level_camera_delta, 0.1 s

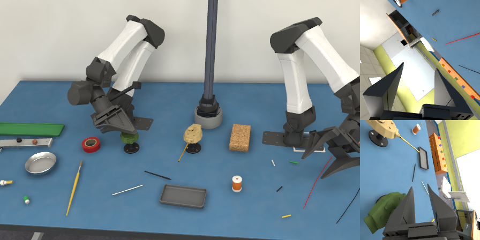R -194 786 986, 50 50 -71, -4 -80 -60, 34. L 323 782 788, -67 32 -67, 67 66 -35, 75. Camera 897, -4 61 79, 100 6 0

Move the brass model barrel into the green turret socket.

R520501501495488510501
